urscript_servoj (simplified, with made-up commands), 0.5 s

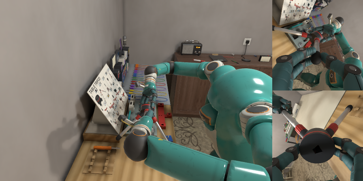R joints 75 63 -42 118 -71 45 -61, 447 8 254, 3 89 -45, 52 -40 -76, 56, tips 0 -39 145, 12 35 146, -12 34 146. L joints 95 97 -73 102 -8 64 -116, 458 194 328, -5 -94 -35, -50 -28 82, 8, tips 0 13 145, 12 -11 146, -12 -14 146. Torso joints 416. Base. Camera 453 751 747, 6 -88 -47, -100 -8 1
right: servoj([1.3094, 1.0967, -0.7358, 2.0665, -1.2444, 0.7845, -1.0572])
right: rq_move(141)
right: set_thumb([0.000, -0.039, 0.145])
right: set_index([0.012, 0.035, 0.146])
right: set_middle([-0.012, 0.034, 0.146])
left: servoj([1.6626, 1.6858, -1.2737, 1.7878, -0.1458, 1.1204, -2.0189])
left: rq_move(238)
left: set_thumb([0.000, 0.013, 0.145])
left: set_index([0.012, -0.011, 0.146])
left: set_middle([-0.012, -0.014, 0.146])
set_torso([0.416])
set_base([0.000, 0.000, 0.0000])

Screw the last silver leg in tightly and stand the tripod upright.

right: servoj([1.3074, 1.0949, -0.7322, 2.0643, -1.2386, 0.7847, -1.0612])
right: rq_move(172)
right: set_thumb([0.000, 0.000, 0.132])
right: set_index([0.012, 0.004, 0.136])
right: set_middle([-0.012, 0.003, 0.136])
left: servoj([1.6631, 1.6832, -1.2726, 1.7843, -0.1491, 1.1261, -1.9953])
left: rq_move(255)
left: set_thumb([0.000, -0.014, 0.130])
left: set_index([0.012, 0.009, 0.136])
left: set_middle([-0.012, 0.009, 0.136])
